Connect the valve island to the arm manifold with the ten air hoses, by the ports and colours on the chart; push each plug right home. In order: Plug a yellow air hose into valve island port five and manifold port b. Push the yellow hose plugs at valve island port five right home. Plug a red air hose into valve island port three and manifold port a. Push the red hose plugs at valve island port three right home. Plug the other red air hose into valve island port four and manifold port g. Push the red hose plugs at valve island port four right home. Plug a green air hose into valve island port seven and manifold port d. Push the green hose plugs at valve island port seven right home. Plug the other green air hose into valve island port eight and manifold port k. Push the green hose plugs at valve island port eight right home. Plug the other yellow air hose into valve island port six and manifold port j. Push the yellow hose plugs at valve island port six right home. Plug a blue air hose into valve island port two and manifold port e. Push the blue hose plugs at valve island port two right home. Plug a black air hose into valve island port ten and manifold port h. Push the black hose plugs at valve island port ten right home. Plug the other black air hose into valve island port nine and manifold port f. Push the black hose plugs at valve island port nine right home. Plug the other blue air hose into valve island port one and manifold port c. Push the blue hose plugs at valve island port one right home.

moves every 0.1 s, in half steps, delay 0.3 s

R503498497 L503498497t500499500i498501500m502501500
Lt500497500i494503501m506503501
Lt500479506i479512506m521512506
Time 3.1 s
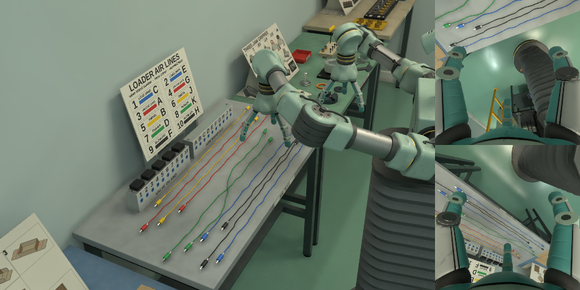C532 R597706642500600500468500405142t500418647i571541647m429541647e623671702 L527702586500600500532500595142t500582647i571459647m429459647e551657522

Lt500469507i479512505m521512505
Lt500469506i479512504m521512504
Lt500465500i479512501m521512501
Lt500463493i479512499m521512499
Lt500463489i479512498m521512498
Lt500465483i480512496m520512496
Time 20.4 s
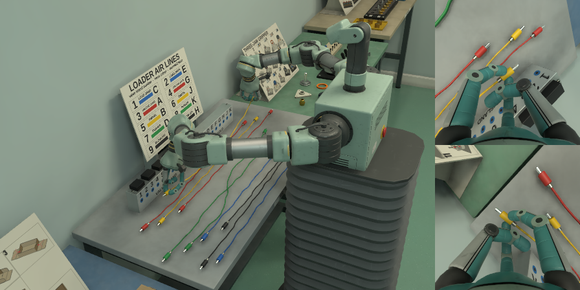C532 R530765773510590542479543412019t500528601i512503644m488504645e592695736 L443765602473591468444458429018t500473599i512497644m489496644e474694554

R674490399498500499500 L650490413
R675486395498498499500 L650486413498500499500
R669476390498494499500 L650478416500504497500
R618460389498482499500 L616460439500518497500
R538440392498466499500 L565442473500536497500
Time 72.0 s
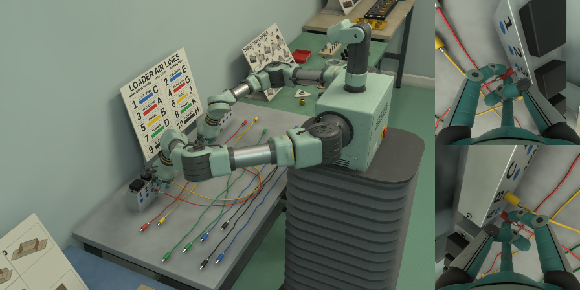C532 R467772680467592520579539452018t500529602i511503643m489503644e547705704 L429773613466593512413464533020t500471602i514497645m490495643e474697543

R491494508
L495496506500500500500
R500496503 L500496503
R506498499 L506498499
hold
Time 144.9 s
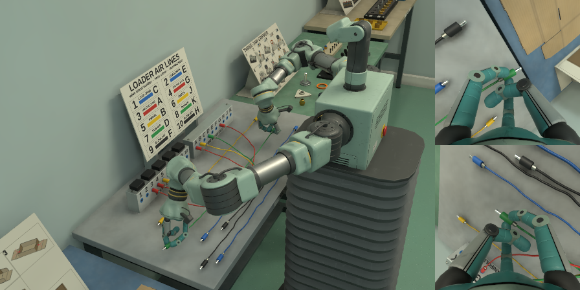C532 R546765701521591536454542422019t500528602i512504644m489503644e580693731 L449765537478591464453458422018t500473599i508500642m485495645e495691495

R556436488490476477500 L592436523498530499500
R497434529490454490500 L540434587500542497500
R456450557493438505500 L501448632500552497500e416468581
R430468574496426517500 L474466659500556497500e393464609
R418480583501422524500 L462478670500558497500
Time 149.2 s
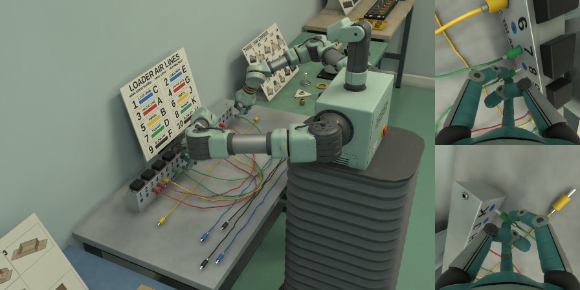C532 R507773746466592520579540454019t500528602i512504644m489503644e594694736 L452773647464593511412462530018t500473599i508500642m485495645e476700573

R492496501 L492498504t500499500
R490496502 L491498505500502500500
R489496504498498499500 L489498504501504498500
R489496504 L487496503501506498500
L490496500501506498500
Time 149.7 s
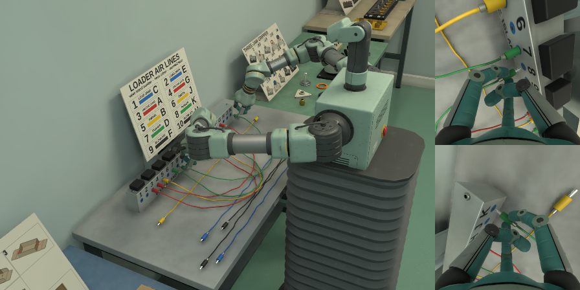C532 R506773746466592520579540454019t500528601i512504644m489503644e593694736 L451773648464593511412462530019t500472601i508500642m485495645e476700573

R494496501
hold
hold
hold
L497498500
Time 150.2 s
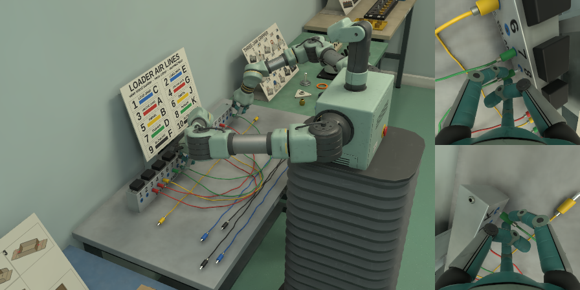C532 R505773747466592519580539454019t500528601i512504644m489504644e591694735 L450773649465593512413463532019t500471600i509498642m486493645e476701573

hold
L501498498
L504496495
L509496492
L513496490
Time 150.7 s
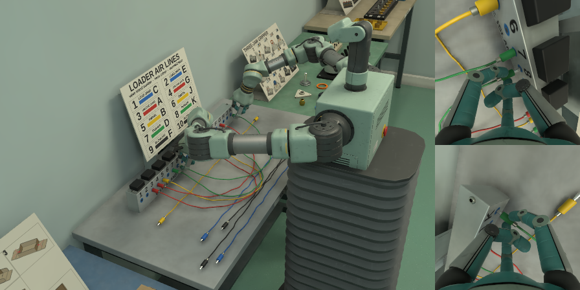C532 R505773747466592519580539454019t500528601i512504644m489504644e591694735 L450773649465593512413463532019t500471600i509498642m486493645e476701573

L513498490
hold
hold
hold
hold
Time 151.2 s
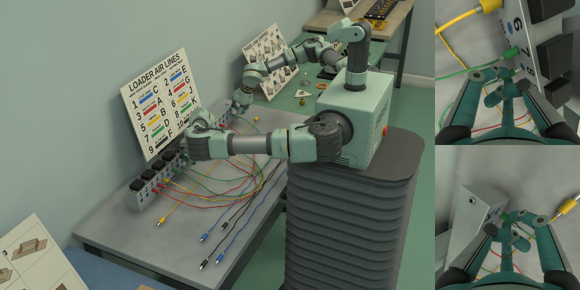C532 R505773747466592519580539454019t500528601i512505644m489504644e591694735 L452773648465593512413463532019t500471600i509499642m486494645e476701572

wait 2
L498496496
L495496496
L491496498
L490496502
L489496504
L489496507498498499500
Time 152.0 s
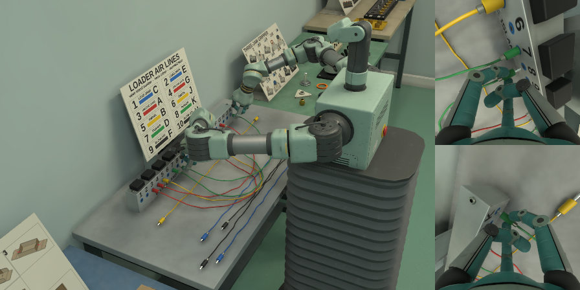C532 R505773747466592519580539454019t500528601i512505644m489504644e591694735 L452773648465593512413463532019t500471600i509499642m486494645e476701572

hold
hold
hold
hold
hold
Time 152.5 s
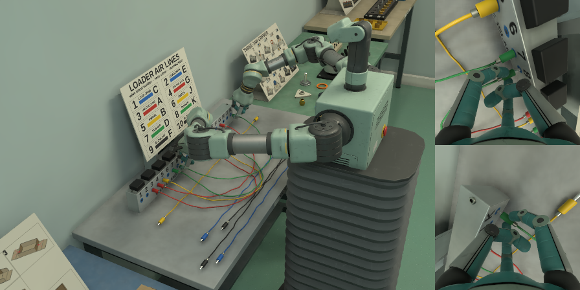C532 R505773747466592519580539454019t500528601i512505644m489504644e591694735 L450773649466593511412464532019t500472600i509499642m486494645e476700574

R496496502500498500500 L498498499502510501500
R492494504 L497498500502518501500
R488494506 L497498500503528500500
R486492504 L496496502501530498500
L495496503501524498500
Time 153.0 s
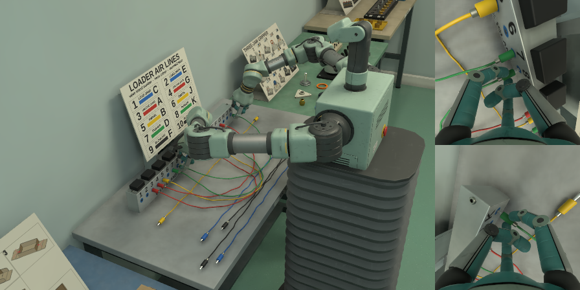C532 R505773747466592519580539454019t500528601i512505644m489504644e591694735 L449772649466593512413464533019t500471600i509499642m486494645e476700573

R493494502500500500500 L492496504
R498496499 L489496504
R504498495 L488496506
R504500495 L489496504
L493496502
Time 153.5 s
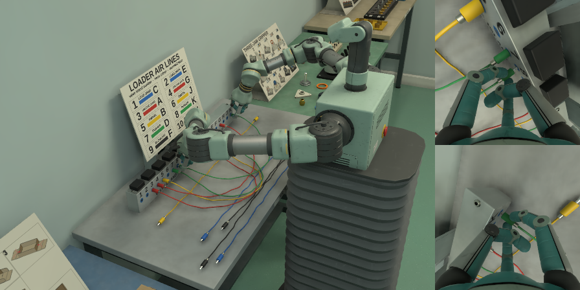C532 R503772748467592519580538454020t500528601i512506644m489506644e590694735 L449772650469593517419464546019t500472600i508496643m486494645e476701571

L498496499
L504498495
hold
hold
hold
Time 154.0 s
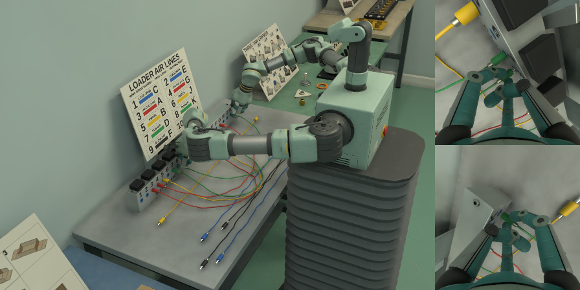C532 R504773748466592519580538455020t500528601i512505644m489505644e590694735 L448772650469594517419465546020t500471600i508495643m486494645e476701572

L503498497
hold
hold
Ri502502499m497503499
Ri508505499m492505499
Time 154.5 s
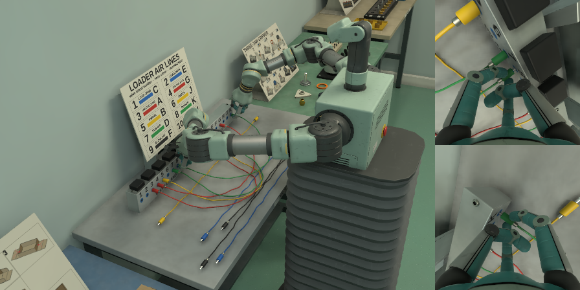C532 R504773748466592519580538454020t500528601i512505644m489505644e590694735 L448772650468593517419464546019t500472600i509497643m486495645e476701571

Ri508505498m492505498
Rt500500501i508505498m491505498
Rt500500502i503502502m497502502
Ri499500503m501500503
Ri495498503m505498503
Ri496499502m504499502
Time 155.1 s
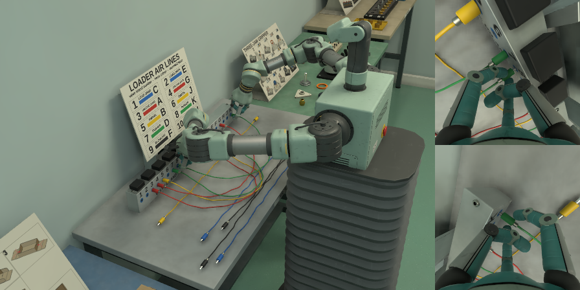C532 R504773748466592519580538455033t500528601i520510642m480510642e590694735 L448772650469593517419464546019t500471600i509497643m486495645e476701571

Rm502499502
Ri499500501
hold
Rm501500500
hold
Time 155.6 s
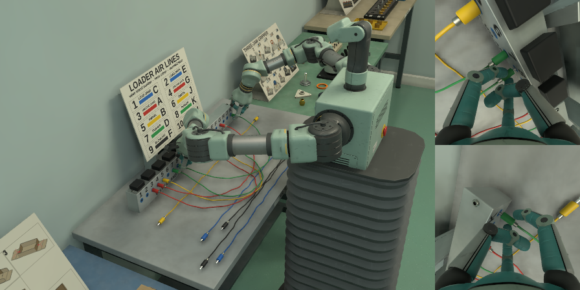C532 R504773748466592519580538455029t500528603i517510646m483510647e590694735 L448772650469593517419464546019t500471600i509497643m486495645e476701571

hold
Lt500500502i504497499m494497500
Li508495499m491495499
Li508495499m492495498
Li510495500m494496500
Li505496503m501499502
Lt500500499i501498504m504500503
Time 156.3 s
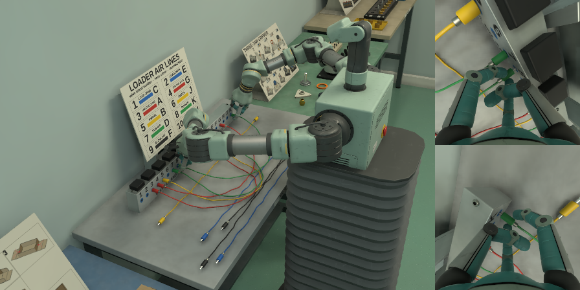C532 R504773748466592519580538454028t500528603i517510647m483510647e590694735 L448772650468593517419464546023t500471602i511495641m483494644e476701571

Lt500501498i494501502m505501502
Li490503501
Li491502501
Lt500500501i500500502m501500500
Li506498502
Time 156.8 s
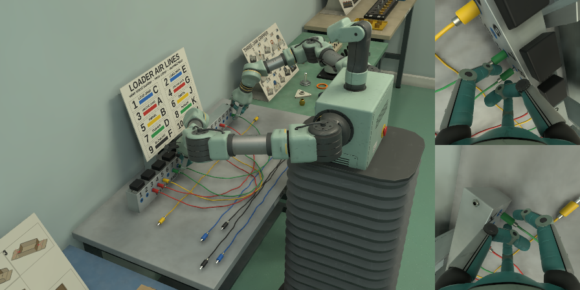C532 R504773748466592519580538455028t500528603i517510647m483510647e590694735 L448772650468593517419464546028t500472601i515491644m481491646e476701571

Lt500499502i512496502
Li508497501
Li504498501m501500501
hold
R501496496 Li501500500
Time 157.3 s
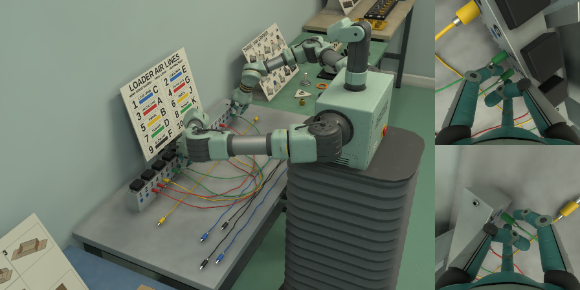C532 R504773748466592519580538454028t500528603i517510647m483510647e590694735 L448772650469593517419464546028t500472602i517491646m482491646e476701571

R505496494500500497500 L505500494i500500501
R510496490 L510500490i499500500
R514494489 L517500488i499500501
R519494487500500497500 L521498486i499500500
R517494488 L520498491
R515496491500500497500 L515496491
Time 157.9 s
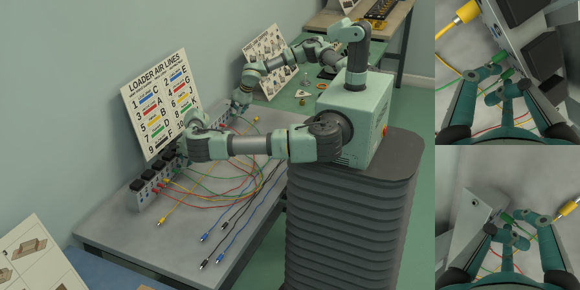C532 R504773747467593518581538454028t500528603i517510647m483510647e590694735 L449772650468593517419464546029t500471602i517491647m483491647e476701571

hold
R505498497498500499500 Li501500500
L503498497
hold
hold
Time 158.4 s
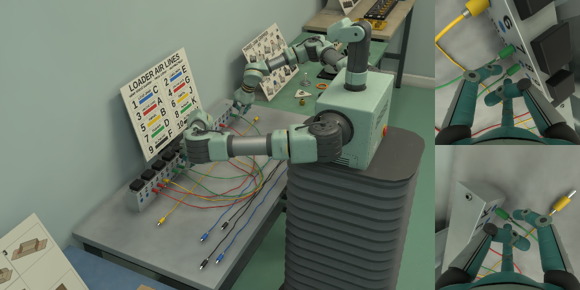C532 R507772746469593518581536454028t500528603i517510647m483510647e592693736 L452773648468593517419464546028t500471602i516490647m483491647e476701569

hold
Ri492495500m508495500
Ri482490490m518490490
Ri482490490m518490490
Ri483490488m517490488
Ri482493488m518492488
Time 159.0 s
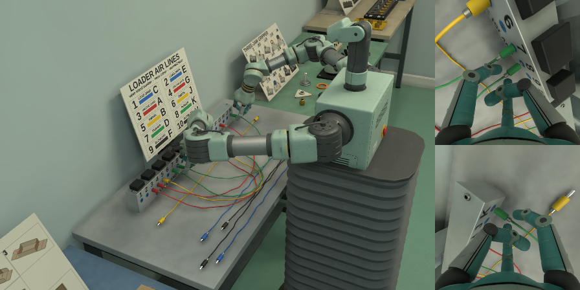C532 R507773746469593517581536454023t500528603i514508647m486508647e592693736 L452773648468593517419464546029t500471602i517490647m483491647e476701569

Ri481495488m519494488
Rm518496488
Rt500500498i484497490m516497490
hold
hold
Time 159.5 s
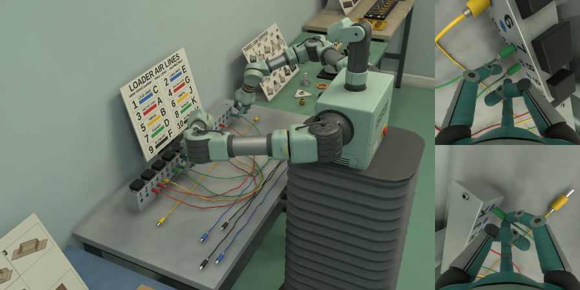C532 R507773746469593517581536454012t500528603i507501642m493501642e592693736 L452773648468593517419464546029t500471602i517490647m483491647e476701569

hold
hold
Li492505500m508504500
Li482510490m518510490
Li482510490m518510490
Li483510488m518510488
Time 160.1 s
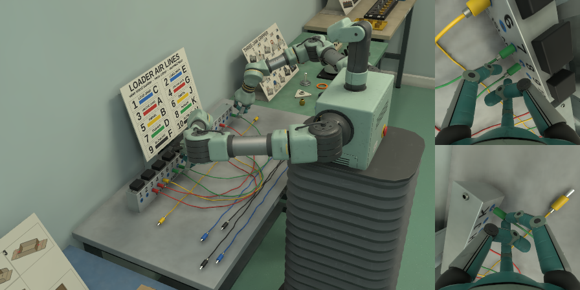C532 R507773746469594517581535454013t500528601i507501642m492501642e592693736 L452773648468593517419464546027t500471602i516491647m484491647e476701569

Li482507488m518507488
Li481505488m519505488
Lt500500499m518503488
Lt500501498i483503489m516502490
Lm517502490
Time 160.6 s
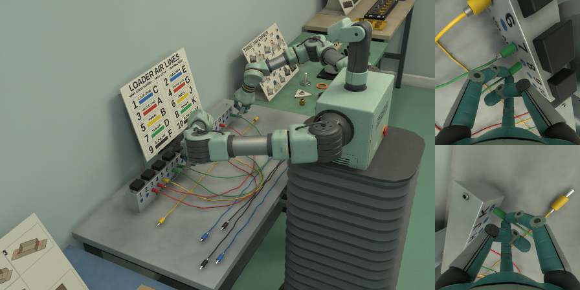C532 R507773746469593517581536454013t500528601i508501642m492501642e592693736 L452773648469593517419464546013t500471602i508499642m493500642e476701569

hold
hold
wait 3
R492494501 L493496502
R485492506 L485494506
R480490509 L480492509
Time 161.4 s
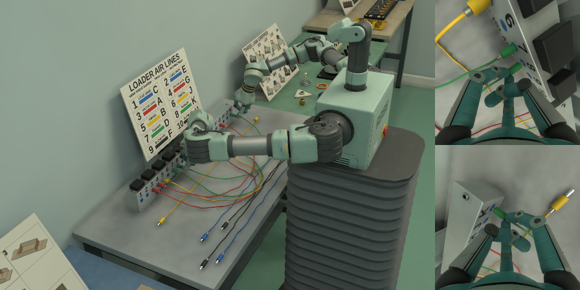C532 R507773746469593517581535454013t500528601i508501642m492501643e592693736 L452773648469593517419464546013t500472600i508499642m492499643e476701569

R476488511 L476490511
R471488513 L471490513
R470488515 L470490515
R470490515 L470490515
R471492513 L471492513
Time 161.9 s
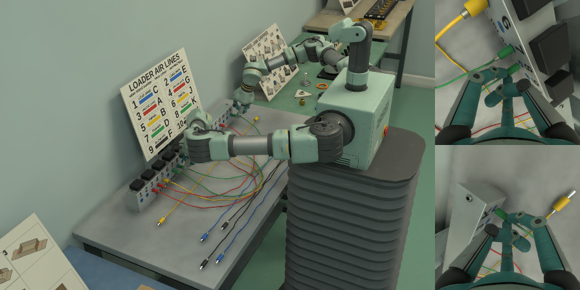C532 R506772746469594517581535454014t500528601i507504643m492504643e591693735 L451772649469594517419465546014t500472600i508496643m492496643e476701571

R476490511 L476492511
R481492508 L481494508
R494498501 L494500501
R509502492 L509504492
R516504487 L516506487
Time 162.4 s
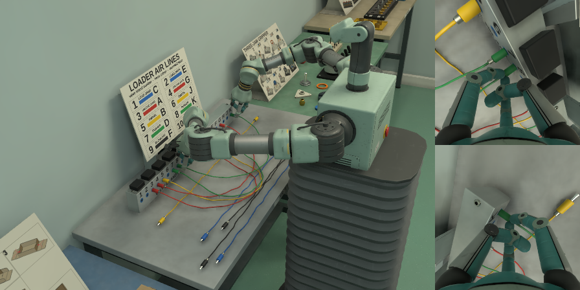C532 R504771748470594517582534453019t500528601i508510644m492510644e587694734 L449771650470594516418466546020t500472600i508490644m493490644e476701573

R519504487 L519506487
L514504489
R509498492
hold
hold
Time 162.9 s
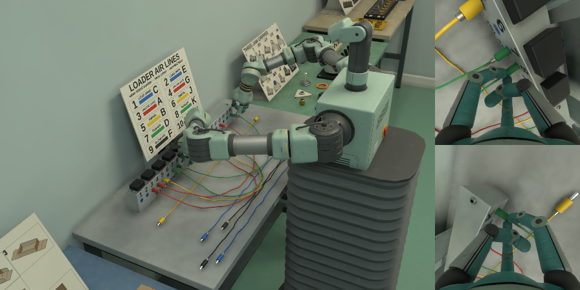C532 R505772747469594517581535454014t500528601i508503643m492502643e591694735 L450772649469593517419464546014t500472600i508497643m492497643e476701570

hold
hold
hold
hold
Ri503503500m497503500
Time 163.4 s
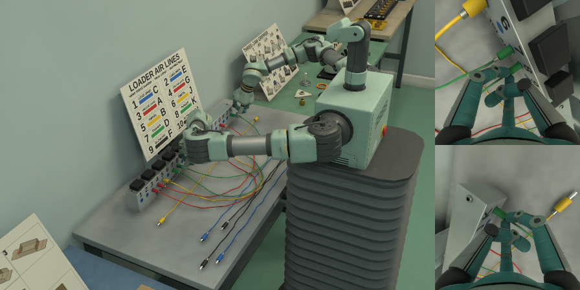C532 R506773746469593517581536454013t500528601i508500642m492500642e592694735 L451773649468593517419464546013t500472600i508500642m492500642e476701570

Ri508505499m492505499
hold
Rt500500501i509505499m491505499 L504496495
Ri507506503m493506503
Rt500500502i503505505m497505505
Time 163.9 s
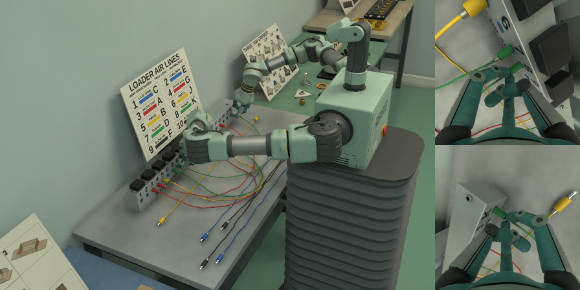C532 R506773746469593517581536454018t500528601i511502641m489502641e592693735 L451773649468593517419464546013t500472600i508500642m492500642e476701570

Rt500500501i499503504m501503504
Ri498501503m502501503
Rt500500498
hold
hold
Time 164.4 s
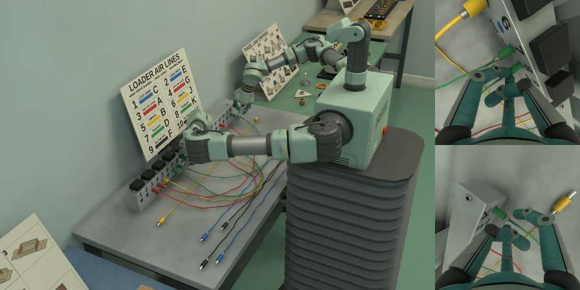C532 R506773746469593517581536454029t500528603i517509645m483509646e592693735 L451773649468593517419464546013t500472600i508501642m492501642e476701570

hold
Li509495499m491495499
Rt500500501
Rt500500502
Lt500500501i511493503m489493503
Li504495504m496495504
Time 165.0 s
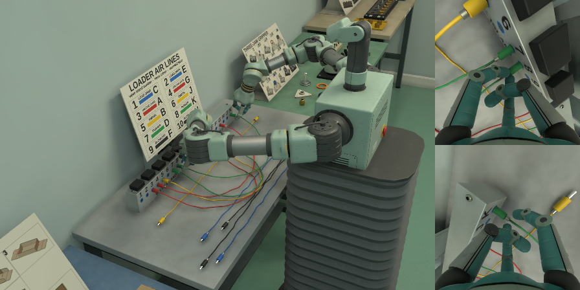C532 R506773746469593517581536454028t500528601i517509646m483509646e592693735 L451773648469593517419464546018t500472600i512498640m489498641e476701569

Lt500499502i500496504m499496504
Li497498503m502498503
Li497499502
Lm502499501
hold
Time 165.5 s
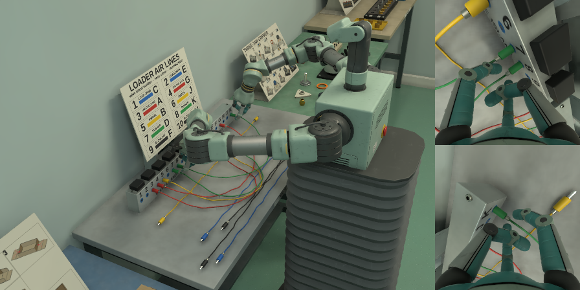C532 R506773746469593517581536454028t500528602i517509646m483509646e592694735 L451773648469593517419464546030t500472602i519491645m481491645e476701569

hold
hold
R504476495500504500500 L504478495500496500500
R511458493502510501500 L506458489502490501500
R518440491502524501500 L504440470502474501500
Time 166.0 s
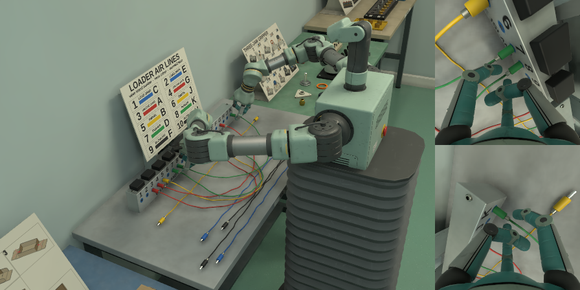C532 R506773746469593517581536454028t500528603i517509646m483509646e592694735 L451773648469593517419464546029t500471603i517491646m483490646e476701570

R526438490502542501500 L498436445502456501500
R529452493502556501500 L490450420500438503500
R529470495502566501500e488476496 L482470405500428503500
R530488498503568503500 L475486397500422503500
R528494497503570503500 L472496395500420503500
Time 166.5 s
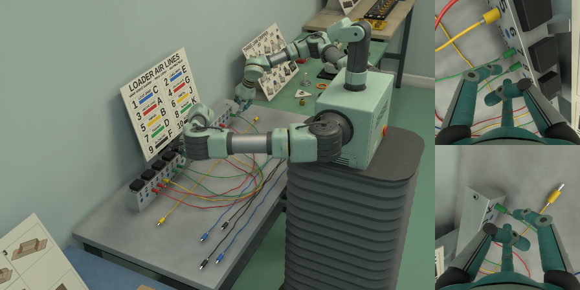C532 R509765745471593522574537444028t500528603i517509646m483509646e594690736 L452765644466593513413463534029t500471603i517491646m483490646e475696567

R528496497504570501500 L470498391499420504500
R528496497504572501500 L472498392499420504500
R530496498503572500500 L472498392499420504500
R530498498504574501500 L472498392497420503500
R530500498503576500500 L472500395497420503500
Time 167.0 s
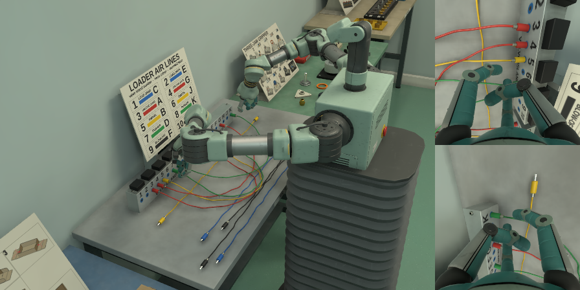C532 R515763746484592535539538416028t500528602i517509646m483509646e591686735 L446763623462592493409461484029t500471603i517491646m483490646e474693558

R528504497503578500500 L472504395497420503500
R527510499503578500500 L472510401497424503500
R526516500506578499500 L475516407497428503500
R526526503504572498500 L479526418497438503500
R522536508504564498500 L480536430499448502500
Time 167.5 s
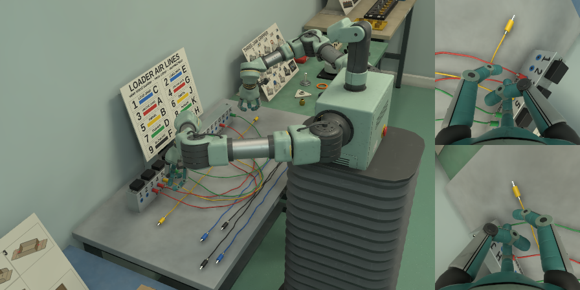C532 R521764746502592540495540409028t500528602i517509646m483509646e586687733 L440763603469591474430459441028t500471603i517491646m483490646e474694551

R520542514503546500500 L483544445497462500500
R516544515501532498500 L486544460499474502500
R513534513 L492534475
R510524510500510500500 L496522486500492500500
L501510493500496500500
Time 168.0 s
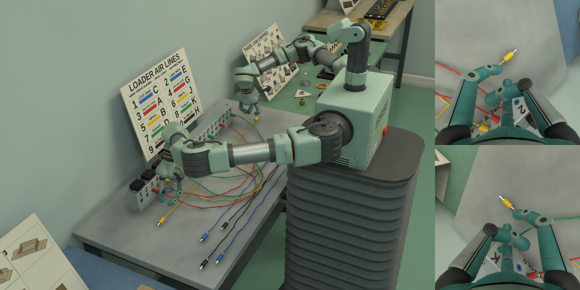C532 R525769747518591538462542418028t500528603i517509646m483509646e581691731 L437769590478591464452458423029t500471603i517491646m483490646e474697547

L501504496
hold
R503498500
hold
hold
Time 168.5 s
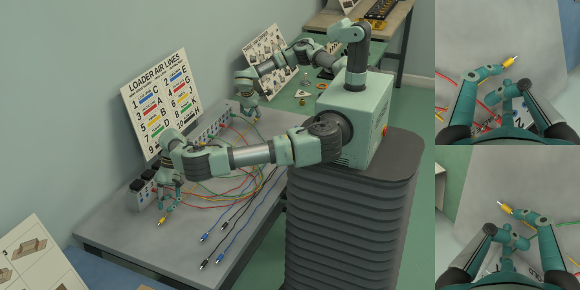C532 R526774749520591537457542420028t500528603i517509646m483509646e580694731 L436773588480591463456458421029t500471603i517491646m483490646e474700547

hold
hold
L503496500
L504496501
hold
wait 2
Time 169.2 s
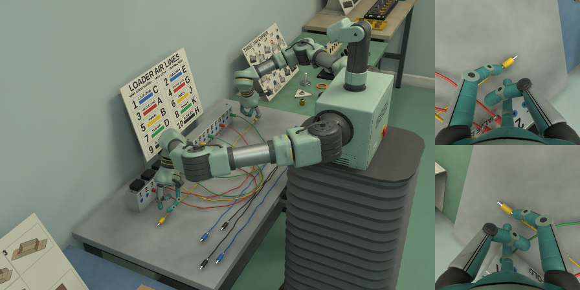C532 R526774749520591537457542420028t500528602i517509646m483509646e580694731 L436774588480591463456458421029t500471603i517491646m483490646e474700547

L501498498
hold
hold
R507506511500502500500 L494506482
R512516520 L488516467500502500500
R514528524500504500500 L486530463
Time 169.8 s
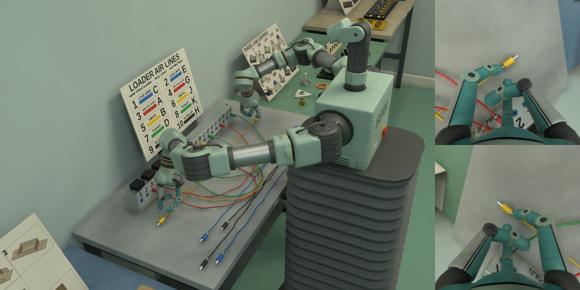C532 R526774749520591537457542420028t500528602i517509646m483509646e580694731 L436773588480591463456458421029t500471603i517491646m483490646e474700547

R513534519 L488538470
R508534509 L494536482
R505526504 L498528490
R502516501 L501516496
hold
